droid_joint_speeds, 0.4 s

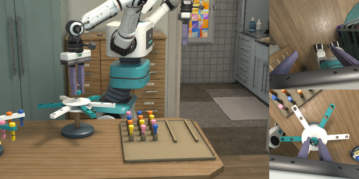R joints 154 31 61 111 43 64 -117, -60 -584 185, 1 0 -100, -46 -89 0, 29. L joints 139 48 -101 117 130 -98 69, 320 190 292, 0 0 -100, 0 -100 0, 128. Torso joints 356. Base. Camera 495 -2139 620, -19 95 -25, 98 20 0

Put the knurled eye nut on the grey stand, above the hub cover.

[-0.02, 0.06, -0.05, -0.01, 0.05, 0.03, -0.09, 1.00, 0.01, 0.00, 0.00, 0.00, 0.00, 0.00, 0.00, 0.00, -0.001, 0.000, 0.000, 0.000]
